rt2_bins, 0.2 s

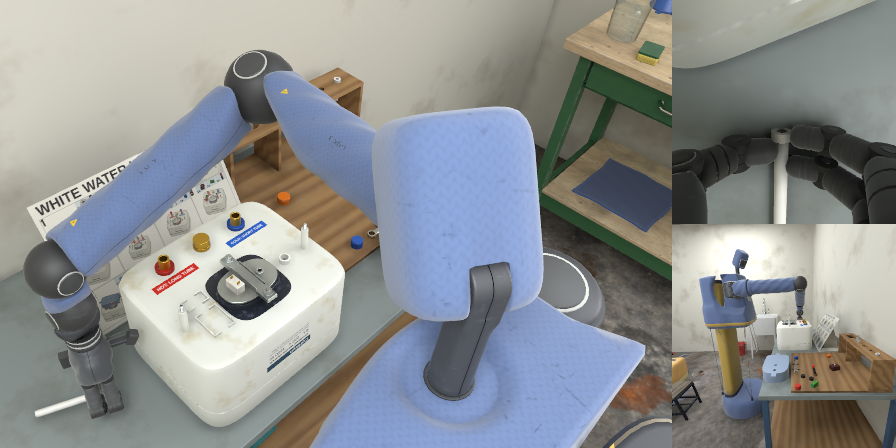R 650 97 5, -2 -2 -100, -92 39 1, 8, tips 0 -17 158, 15 14 159, -15 12 159. Base. Camera -63 298 1113, 47 -54 -70, -71 -70 7

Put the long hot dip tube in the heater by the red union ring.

0 128 129 131 128 128 128 255 128 128 128 128 128 128 128 128 128 128 128 128
